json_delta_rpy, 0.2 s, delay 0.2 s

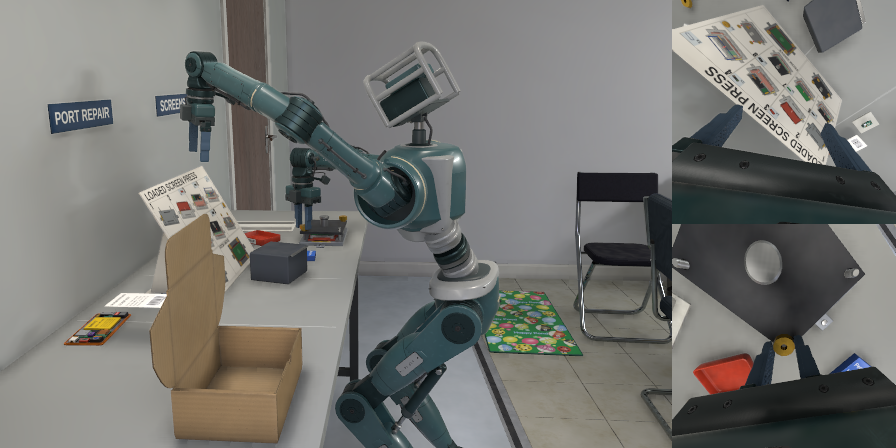R 398 -31 61, 0 0 -100, -94 35 0, 29. L 493 375 332, 12 -2 -99, -72 69 -10, 110. Base. Camera -370 1658 504, 35 -91 -23, -93 -36 -1

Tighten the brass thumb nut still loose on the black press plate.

{"right": {"rotation": {"roll": 0.0, "pitch": 0.1, "yaw": -11.3}, "grip": 0.16}}
